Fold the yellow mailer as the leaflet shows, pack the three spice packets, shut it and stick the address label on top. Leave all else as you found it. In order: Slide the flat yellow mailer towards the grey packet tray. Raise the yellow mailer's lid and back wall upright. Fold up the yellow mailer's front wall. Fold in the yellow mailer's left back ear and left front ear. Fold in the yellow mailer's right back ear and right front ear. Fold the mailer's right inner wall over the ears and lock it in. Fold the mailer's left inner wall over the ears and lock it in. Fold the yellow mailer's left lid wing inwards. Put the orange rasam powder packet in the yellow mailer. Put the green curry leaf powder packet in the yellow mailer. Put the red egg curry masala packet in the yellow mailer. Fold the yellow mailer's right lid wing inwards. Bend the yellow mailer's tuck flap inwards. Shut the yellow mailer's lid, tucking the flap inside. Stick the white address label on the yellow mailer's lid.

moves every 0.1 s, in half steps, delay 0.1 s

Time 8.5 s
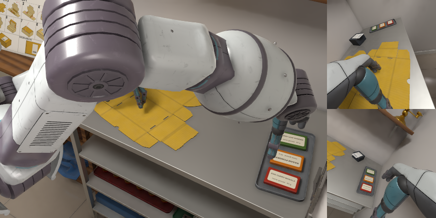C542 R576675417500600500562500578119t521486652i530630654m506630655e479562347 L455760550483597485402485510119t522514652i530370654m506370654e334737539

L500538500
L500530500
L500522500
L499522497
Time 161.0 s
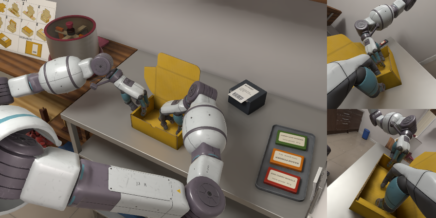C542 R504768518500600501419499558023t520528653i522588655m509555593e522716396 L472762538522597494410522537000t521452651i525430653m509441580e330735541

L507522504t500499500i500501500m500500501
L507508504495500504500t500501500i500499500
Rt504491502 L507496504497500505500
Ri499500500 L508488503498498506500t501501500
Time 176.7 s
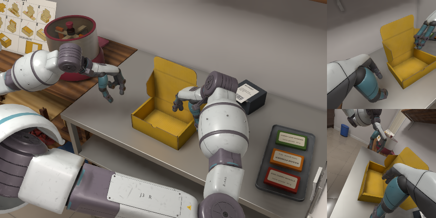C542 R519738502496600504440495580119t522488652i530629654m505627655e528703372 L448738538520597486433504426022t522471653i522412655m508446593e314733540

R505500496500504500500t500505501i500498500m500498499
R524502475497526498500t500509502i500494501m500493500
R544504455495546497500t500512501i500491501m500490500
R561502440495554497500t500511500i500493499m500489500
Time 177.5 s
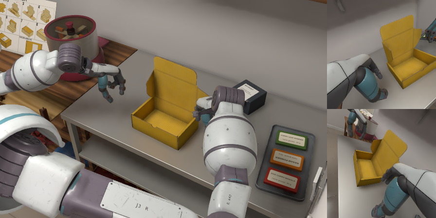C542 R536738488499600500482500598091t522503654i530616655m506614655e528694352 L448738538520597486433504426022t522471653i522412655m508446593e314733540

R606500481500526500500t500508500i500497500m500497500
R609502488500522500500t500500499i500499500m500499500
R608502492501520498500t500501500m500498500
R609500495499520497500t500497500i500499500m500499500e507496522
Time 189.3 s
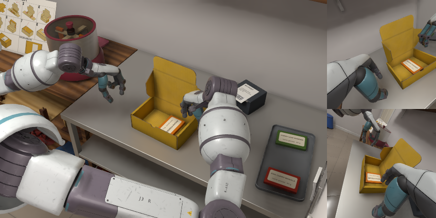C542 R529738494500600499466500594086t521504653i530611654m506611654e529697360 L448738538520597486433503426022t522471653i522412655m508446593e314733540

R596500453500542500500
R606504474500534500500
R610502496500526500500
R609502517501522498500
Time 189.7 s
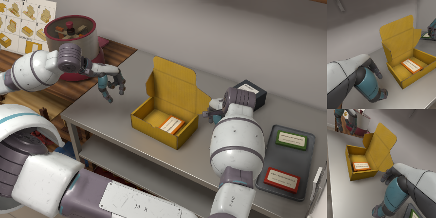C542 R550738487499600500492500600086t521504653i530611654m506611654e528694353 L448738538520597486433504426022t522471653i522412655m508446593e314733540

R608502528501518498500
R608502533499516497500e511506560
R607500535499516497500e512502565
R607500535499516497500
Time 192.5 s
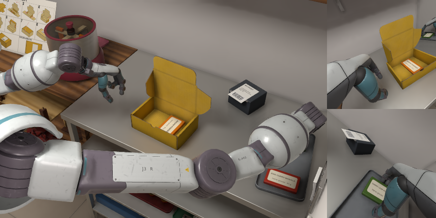C542 R621766500500600500534500594087t521504653i530611654m506611654e528699406 L448738538520597486433504426022t522471653i522412655m508446593e314733540

hold
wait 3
Rt500505500i500495500m500496500
Rt500508500i500492500m500493500
Rt500511500i500489500m500490500
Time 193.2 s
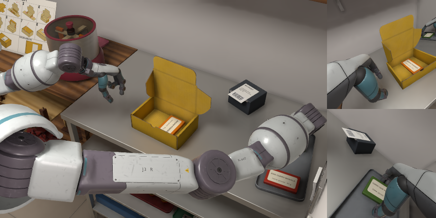C542 R621767500500600500534500594083t521506653i530609654m506609654e528700406 L448738538520597486433503426022t522471653i522412655m508446593e314733540

Rt500512500i500489500m500489500
Rt500501500i500499500m500501500
R500502500t500505500i500499500m500502500
Rt500509500i500497500m500501500
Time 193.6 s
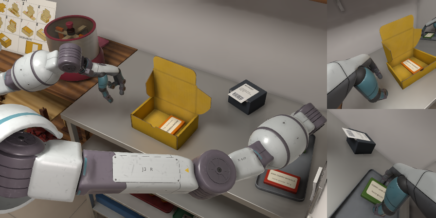C542 R621767500500600500534500594073t521511653i530603654m506604654e528700406 L448738538520597486433504426022t522471653i522412655m508446593e314733540

Rt500510500i500495500m500498500
Rt501510500i500493500m500496500
Ri500492500
R500502500t501510500
hold
R500498500
R500490500
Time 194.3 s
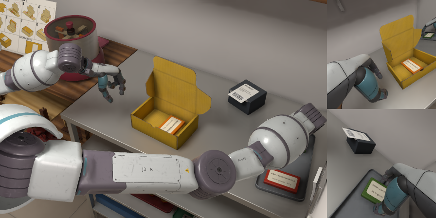C542 R621767500500600500534500594070t521512653i530603655m506603655e528700405 L448738538520597486433503426022t522471653i522412655m508446593e314733540

R500462500
R501422498
R485400497500496500500
R454404494500492500500e518478433
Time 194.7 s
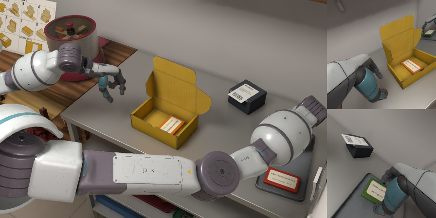C542 R620754500500600500533500594070t521512653i530603655m506603655e530696400 L449738538520597486433504426022t522471653i522412655m508446593e314733540

R425426491500486500500
R405444488501482503500
R395462488501480503500
R393474487501480503500
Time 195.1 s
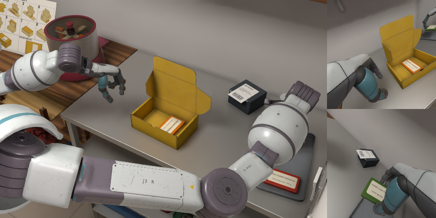C542 R604742498501600500524500597070t521512653i530603655m506603655e531695386 L448738538520597486433503426022t522471653i522412655m508446593e314733540

R390486485501480503500
R388494481501480503500e496498430
R388498477499482504500
R391498473499484504500
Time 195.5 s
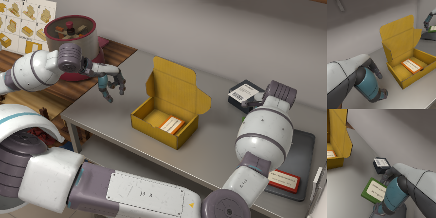C542 R581739495502600500510500600070t521513653i530603655m506603655e531696370 L448738538520597486433503426022t522471653i522412655m508446593e314733540

R391500473501484503500
R391500473501482503500
R388500477501480503500
R388500484501480503500
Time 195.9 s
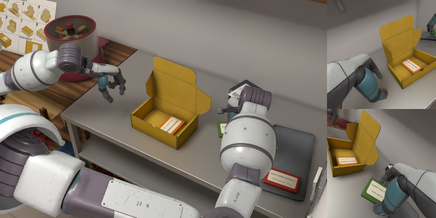C542 R558738489501600500498500600070t521513653i530603655m506603655e529695357 L448738538520597486433503426022t522471653i522412655m508446593e314733540

R388500498498474503500e497496486
R392500515498468503500
R403500534501458503500
R422504549501448503500
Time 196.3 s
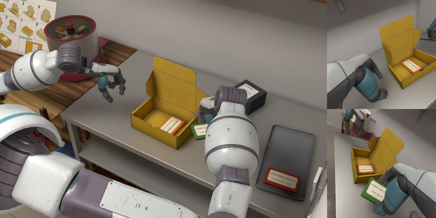C542 R532738491501600500473500596070t521512653i530603655m506603655e528696356 L448738538520597486433503426022t522471653i522412655m508446593e314733540

R440504558499442502500
R448504561499440502500
R443508565499444502500
R434510571500450500500
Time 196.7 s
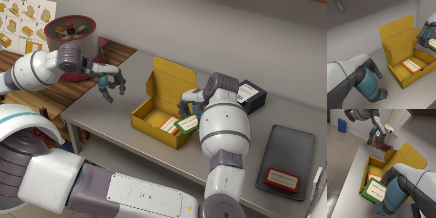C542 R522739502500600500440500580070t521512653i530603655m506603655e529701371 L448738538520597486433503426022t522471653i522412655m508446593e314733540

R423518576500458500500e490522609
R422524578500468500500e486520601
R439522560500480500500
R471510529
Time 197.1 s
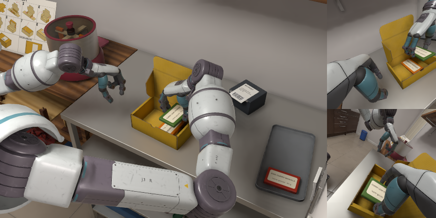C542 R505744519500600500419500558070t521513653i530603655m506603655e526708397 L448738538520597486433503426022t522471653i522412655m508446593e314733540

R495500504
hold
hold
hold
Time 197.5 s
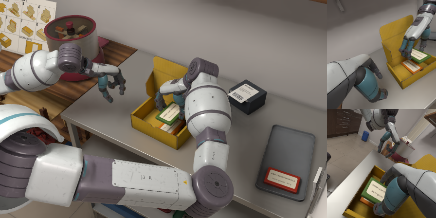C542 R504744519500600500419500558070t521513653i530603655m506603655e526708398 L448738538520597486433504426022t522471653i522412655m508446593e314733540

R488528514
R481554526
R485572523
R496568517
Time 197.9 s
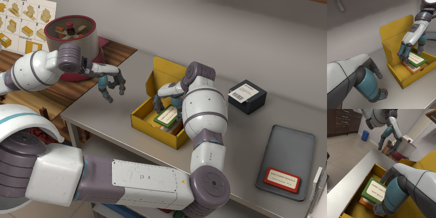C542 R501753523500600500419500558070t521513653i530603655m506603655e523712401 L448738538520597486433503426022t522471653i522412655m508446593e314733540

R502558508
R502538504
R503524502
R500518500
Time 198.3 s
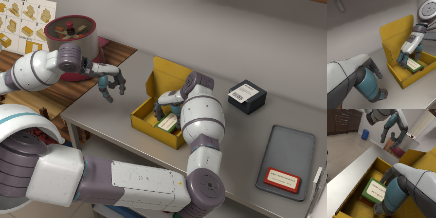C542 R502763524500600500419500558070t521513653i530603655m506603655e521716402 L448738538520597486433504426022t522471653i522412655m508446593e314733540

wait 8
Rt501505500i500497500m500498500
Rt500499500i500499500m500499500
Ri500501500m500501500
hold
Rt500499500i500501500m500502500
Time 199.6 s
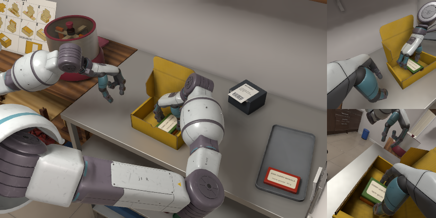C542 R502764524500600500419500558074t521510653i530604655m506605655e521717402 L448738538520597486433503426022t522471653i522412655m508446593e314733540

Ri500501500m500502500
Rt500495500i500506500m500505500
Rt500494500i500508500m500506500
Rt500495500i500506500
hold
R500498500
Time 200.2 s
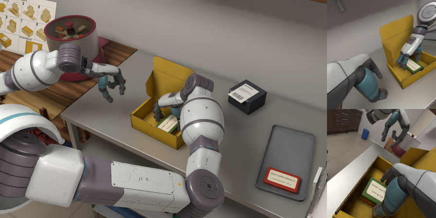C542 R502764524500600500419500558085t521505653i530611655m506610655e521717402 L448738538520597486433503426022t522471653i522412655m508446593e314733540

R500494500e504490501
R500482500
R501464498
R499442494500502500500
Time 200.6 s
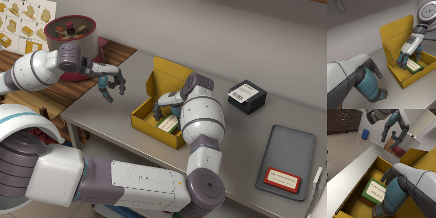C542 R502762524500600500419500558086t521504653i530612655m506611655e521715402 L448738538520597486433504426022t522471653i522412655m508446593e314733540

R499416487500506500500
R507410471500512500500
R528424447499516502500
R547450428499522502500e525466416
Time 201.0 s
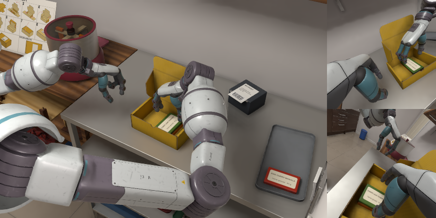C542 R503745520501600500423500563087t521504653i530612655m506611655e526708395 L448738538520597486433503426022t522471653i522412655m508446593e314733540

R564470422499530502500
R569484425500540500500
R569494433500548500500
R567498439499554502500
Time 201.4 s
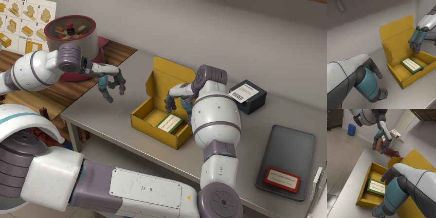C542 R514739506500600500437500578087t521504653i530612655m506611655e528703378 L448738538520597486433503426022t522471653i522412655m508446593e314733540

R569498440499556502500
R573498440500552500500
R580500440501546498500e496460418
R586500442501540498500e496458430
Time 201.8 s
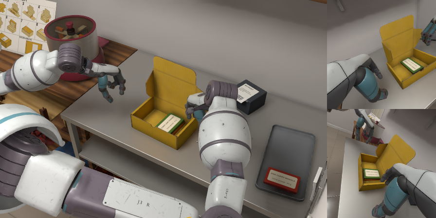C542 R529738493500600499472500596087t521504653i530612655m506611655e528698358 L448738538520597486433504426022t522471653i522412655m508446593e314733540

R589500446500534500500
R594500449500530500500
R594504452500528500500
R595502455500526500500
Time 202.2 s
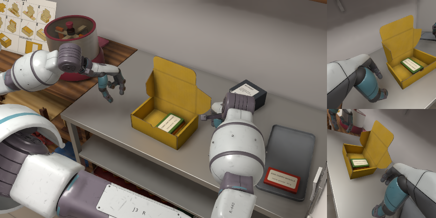C542 R548738481499600500499500600087t521504653i530612655m506611655e527690345 L448738538520597486433504426022t522471653i522412655m508446593e314733540

R595502455500524500500
R595504455499524497500
R596504453499526497500
R594508452499526497500e498482484
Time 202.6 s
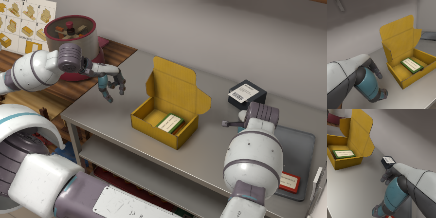C542 R568739471499600500517500598087t521504653i530612655m506611655e526687340 L448738538520597486433504426022t522471653i522412655m508446593e314733540

R590518451499526494500
R589528453497526491500
R587534455495524489500
R565530466497518491500
